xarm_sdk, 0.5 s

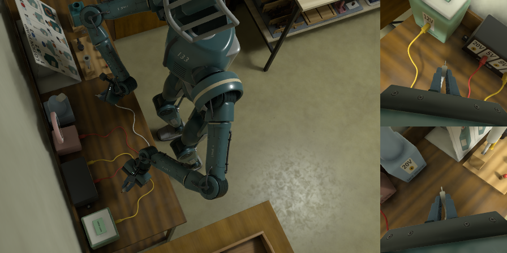R 393 -117 62, 47 -34 -82, -57 -82 1, 11. L 433 309 60, 54 23 -81, 42 -91 2, 11. Base. Camera 517 733 1811, -23 -31 -92, -92 38 10
right.set_servo_cartesian([393.0, -116.5, 62.4, 179.3, -35.3, -34.7])
right.set_gripper_position(87)
left.set_servo_cartesian([432.9, 309.1, 60.0, 178.3, -35.8, 25.9])
left.set_gripper_position(87)
base.move(0.0, 0.0, 0.0)

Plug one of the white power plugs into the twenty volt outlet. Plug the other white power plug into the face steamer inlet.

right.set_servo_cartesian([429.3, -114.9, 57.6, 179.8, -35.1, -14.4])
right.set_gripper_position(1)
left.set_servo_cartesian([470.7, 283.8, 53.9, 178.4, -36.4, 5.3])
left.set_gripper_position(1)
base.move(-0.1, 0.0, 0.0)
